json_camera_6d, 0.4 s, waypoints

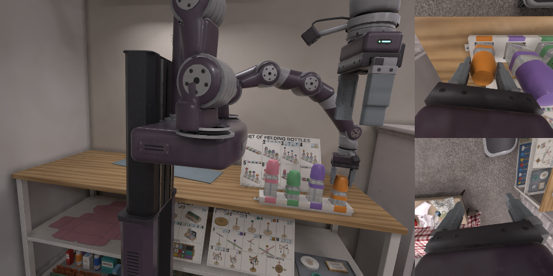R 253 -38 382, -6 98 17, 18 -16 97, 94. L 572 189 960, -2 97 24, -92 -11 36, 56. Base. Camera 455, 5 -98 -17
{"right": {"position": [0.253, -0.038, 0.382], "rotation": [-0.981, -0.085, 0.172, 0.184, -0.160, 0.970], "gripper": 0.094}, "left": {"position": [0.572, 0.189, 0.960], "rotation": [-0.380, 0.216, -0.900, -0.925, -0.113, 0.363], "gripper": 0.056}, "base": [0.000, 0.000, 0.000]}

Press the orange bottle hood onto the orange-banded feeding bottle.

{"right": {"position": [0.252, -0.039, 0.382], "rotation": [-0.981, -0.083, 0.173, 0.184, -0.161, 0.970], "gripper": 0.094}, "left": {"position": [0.571, 0.181, 0.958], "rotation": [-0.387, 0.201, -0.900, -0.921, -0.117, 0.371], "gripper": 0.042}, "base": [0.001, 0.000, 0.000]}
